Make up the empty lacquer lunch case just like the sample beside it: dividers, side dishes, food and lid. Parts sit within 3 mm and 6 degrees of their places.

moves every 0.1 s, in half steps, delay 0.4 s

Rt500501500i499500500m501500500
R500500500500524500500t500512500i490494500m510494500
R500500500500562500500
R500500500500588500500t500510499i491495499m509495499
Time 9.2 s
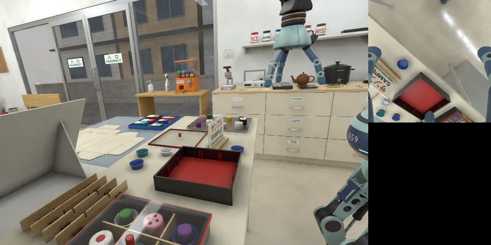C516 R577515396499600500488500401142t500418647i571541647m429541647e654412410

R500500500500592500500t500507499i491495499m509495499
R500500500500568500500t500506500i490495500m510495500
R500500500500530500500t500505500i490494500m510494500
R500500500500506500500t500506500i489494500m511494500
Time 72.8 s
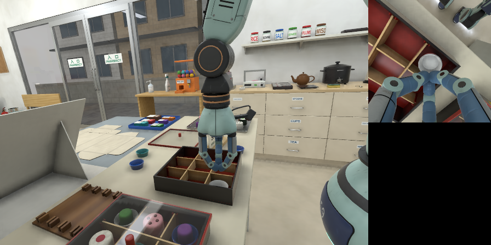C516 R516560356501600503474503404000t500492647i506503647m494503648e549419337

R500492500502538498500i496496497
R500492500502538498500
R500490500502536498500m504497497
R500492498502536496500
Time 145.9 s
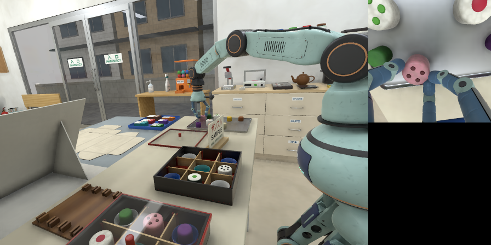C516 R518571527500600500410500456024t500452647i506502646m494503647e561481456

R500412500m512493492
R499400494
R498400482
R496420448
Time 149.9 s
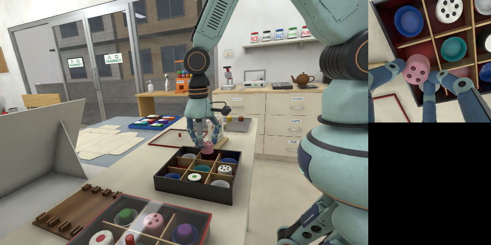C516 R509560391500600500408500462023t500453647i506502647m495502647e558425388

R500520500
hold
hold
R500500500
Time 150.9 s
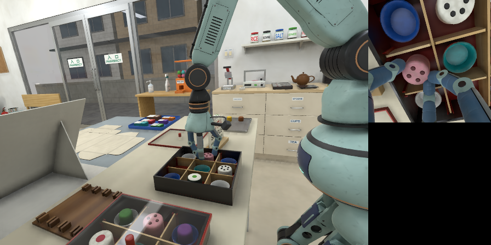C516 R509570391500600500408500462023t500453647i506502646m495502647e550431389

Rt500502499m501501499
Rt500504499
Rt500503500
Rt500501501
Rt500499501
hold
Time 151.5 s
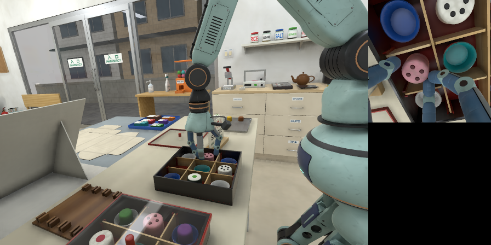C516 R509570391500600500408500462028t500448646i507502646m493503646e550431389

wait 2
R500478500
R500450500
R500424500
R502408504
R504406520
R507414541
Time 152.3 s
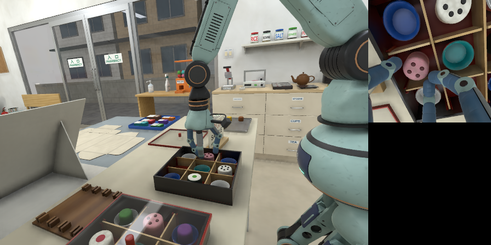C516 R508567391500600500408500462029t500447647i507503646m493503646e552430389

R510446569
R512476593
R513496602
R515500604
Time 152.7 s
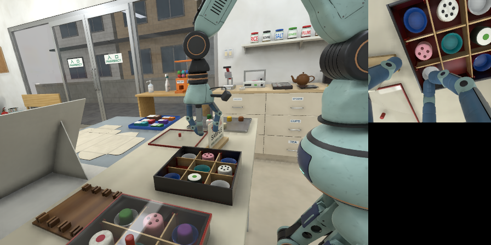C516 R509547394500600500408500462029t500447647i507503646m493503646e565421388

R517500602
R517502602500500500500
R515502602
R515502606
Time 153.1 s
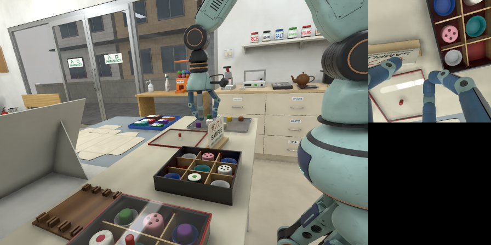C516 R512542414500600500408500462029t500447647i507503646m493503646e571418393

R515502604
R515500602
R517500602
R515502604
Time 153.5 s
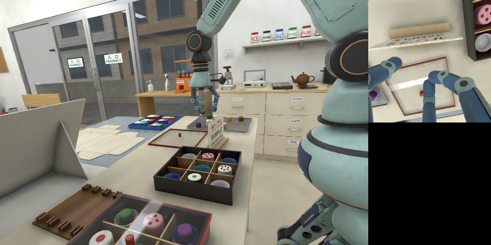C516 R516542436500600499408499462029t500447647i507503646m493503646e570420402

R515502602502498500500
R515500604
R515500602
R515502602
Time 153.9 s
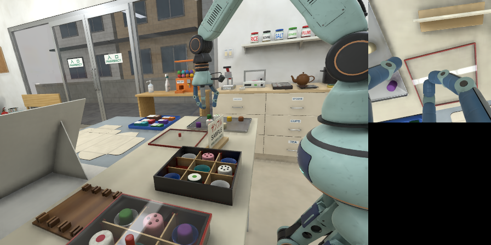C516 R519542459500600499408500462029t500447647i507503646m493503646e569425412

R515506602
R516516598
R510548567
R505576535
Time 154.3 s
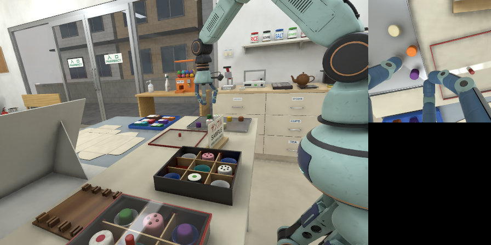C516 R522542481500600499408500461029t500447647i507503646m493503646e568431423

R501576512
R500558502
R500532498
hold
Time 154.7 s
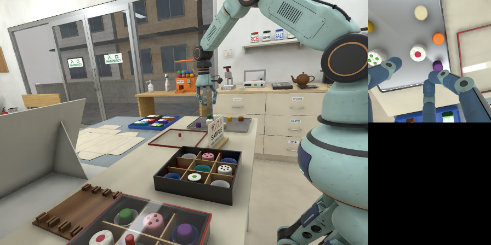C516 R525550499500600499408500461029t500447647i507503646m493503646e567441436

R500500500
hold
R500502500
R500518500
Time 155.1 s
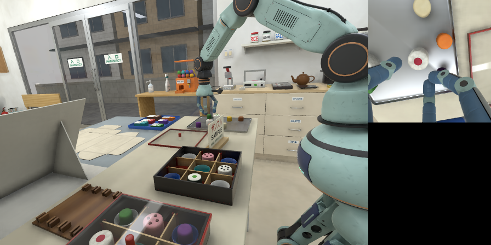C516 R525560500500600500408500461029t500447647i507503646m493503646e564448440

R500534500
R500540500
R500540500
R500532500
R500522500
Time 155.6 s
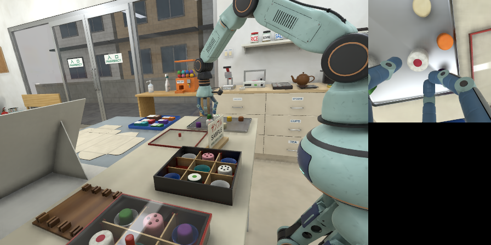C516 R525563500500600500408500461029t500447647i507503646m493503646e564448441

R500510500
hold
hold
hold
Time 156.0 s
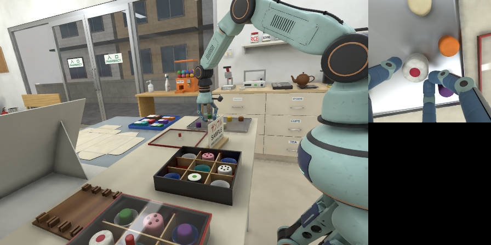C516 R525570500500600500408500461029t500447647i507503646m493503646e562453443

Rt500504500i497499501m504499501
hold
Rt500504500
Rt500505500
Rt500502499i494498497m506498497
Rt500505499i490496494m510495494
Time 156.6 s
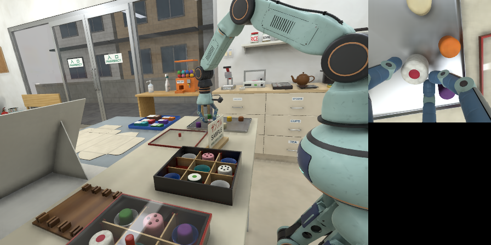C516 R525571500500600500408500461029t500448647i507503647m493503647e562454443

Rt500508498i486493491m514493491
R500498500t500509499m514493491
R500484500t500509499i486493492m514493491
R500464500
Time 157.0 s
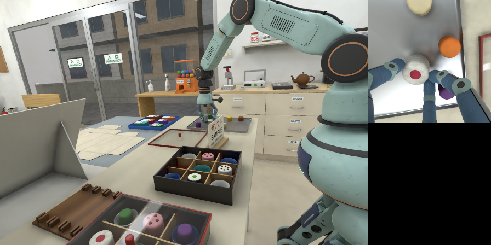C516 R525571500500600500408500461026t500452647i507503648m494503648e562454443

R498438498500498500500
R497420490500494500500
R491424463500482500500
R484440434498470500500
